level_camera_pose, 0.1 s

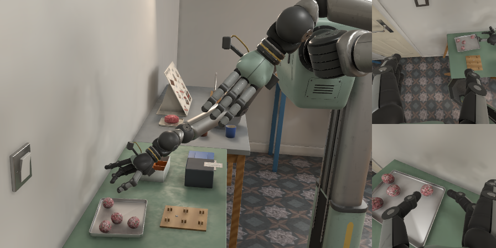R -204 678 1385, -73 58 -38, -46 0 89, 54, tips 0 -37 145, 23 101 131, 0 35 146, -23 101 130. L 89 259 932, -60 80 3, 19 11 98, 126, tips 0 76 145, 23 -74 147, 0 -74 147, -23 -74 147. Base. Camera 754, 2 31 95, 100 -5 0
R449670596427558462454500589054t500500500i500500500m500500500r500500500 L522565483440580503519511598126t500500500i500500500m500500500r500500500 B500500500

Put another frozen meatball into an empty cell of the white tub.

R447671590426557464456499590054i500503497r500501499
